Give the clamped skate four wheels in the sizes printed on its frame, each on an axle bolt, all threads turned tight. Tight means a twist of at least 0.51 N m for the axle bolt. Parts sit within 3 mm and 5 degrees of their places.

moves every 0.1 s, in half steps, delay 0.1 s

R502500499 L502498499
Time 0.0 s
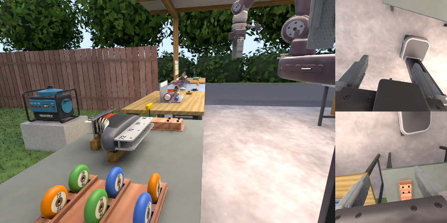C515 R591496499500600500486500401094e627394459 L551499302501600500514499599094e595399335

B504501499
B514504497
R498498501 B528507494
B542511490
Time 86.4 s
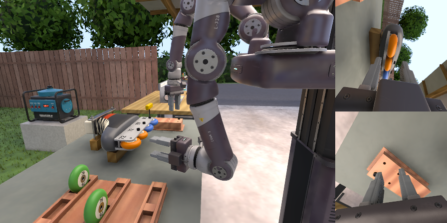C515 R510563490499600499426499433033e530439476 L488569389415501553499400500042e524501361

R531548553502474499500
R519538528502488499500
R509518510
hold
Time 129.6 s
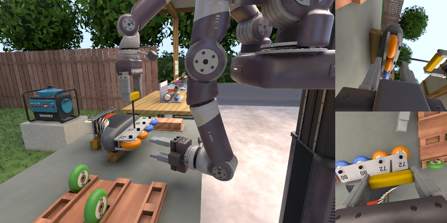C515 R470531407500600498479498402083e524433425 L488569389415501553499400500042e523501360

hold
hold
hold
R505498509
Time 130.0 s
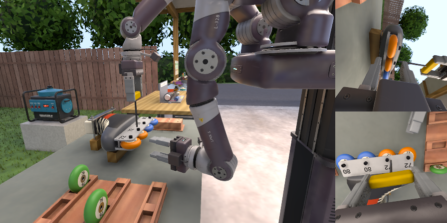C515 R471532412500600499488499401084e524432427 L488569389415501552499400500042e523501360

R505500517
R506502519
R505504515
R503508510
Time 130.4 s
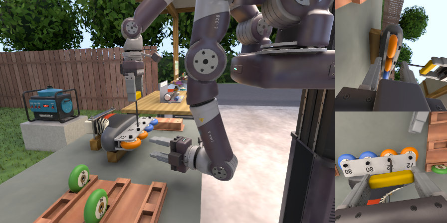C515 R471532414500600499488499401084e524432429 L488569389415501553499400500042e523501360

R503512503
R502514501
R502512501500502500500
R502508501498514501500
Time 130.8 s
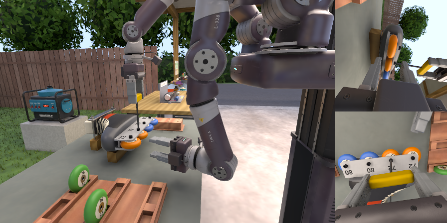C515 R471535415500600499488499401084e523433429 L488569389415501552499400500042e523501360

R502508501498526501500
R502508499500534500500
R502508499500538500500
R502508499500538500500
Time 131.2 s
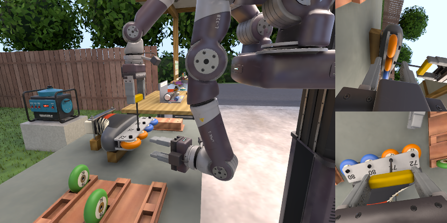C515 R471535415500600499473499404084e523433429 L488569389415501552499400500042e523501360

R502502501498542501500
R504500501499554502500
R504500501501568502500
R502500499500576500500
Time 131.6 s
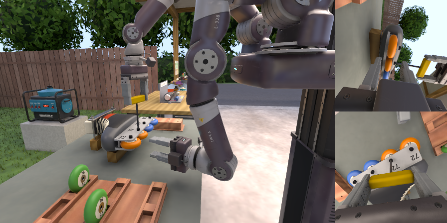C515 R471536415499600499444499417084e523433429 L488569389415501552499400500042e523501360

R501500502500578500500
R502500501500578500500
R502500501500576500500
R502500501500576500500
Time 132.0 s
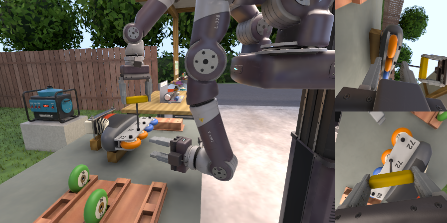C515 R471536415499600499409499460084e523433429 L488569389415501552499400500042e523501360

R502500501500574500500
R502500501500562500500
R502500501500548500500
R502500501501536502500
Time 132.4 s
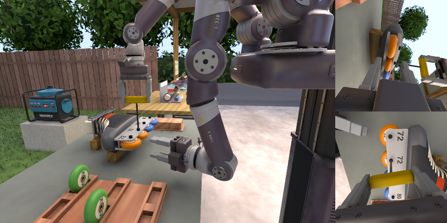C515 R471536415499600499400499508084e523433429 L488569389415501552499400500042e523501360

R502500501501526502500
hold
R502500501500508500500
hold
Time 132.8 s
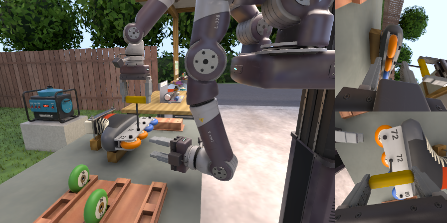C515 R471536415498600499403499525084e524433429 L488569389415501552499400500042e523501360

hold
R502500501501514502500
R502500501501526502500
R502500501500530500500
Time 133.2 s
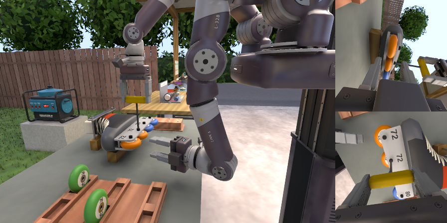C515 R471536415499600499404499528084e524433429 L488569389415501552499400500042e523501360

R502500501501532502500
R502500501501532502500
hold
hold
